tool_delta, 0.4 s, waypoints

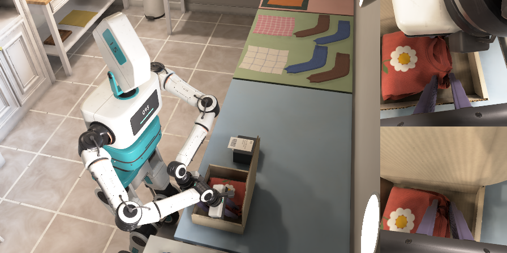R 94 1414 929, 49 85 19, -21 33 -92, 28. L -24 1412 968, 43 90 -5, -28 8 -96, 28. Base. Camera 1452, -5 69 72, 100 7 0

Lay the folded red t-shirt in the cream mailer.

R501511496490499498500 L499513498491500498500 B500500500
